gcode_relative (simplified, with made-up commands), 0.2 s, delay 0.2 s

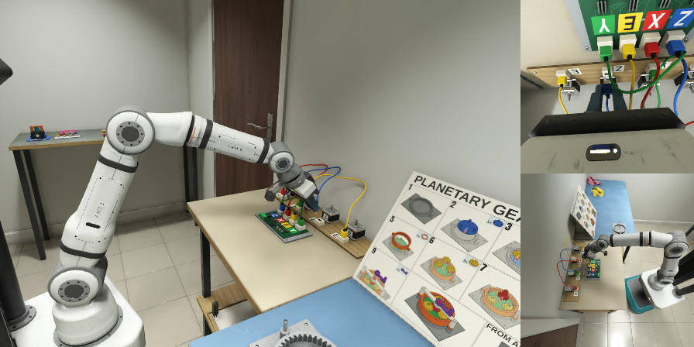R 652 -285 82, 59 -18 -78, 28 96 -1, 17. Camera -80 -744 495, 68 64 -35, 70 -72 4

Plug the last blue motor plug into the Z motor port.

G91 G1 X8.4 Y-2.3 Z-4.8 A0.1 B-0.1 C0.1 S0.0
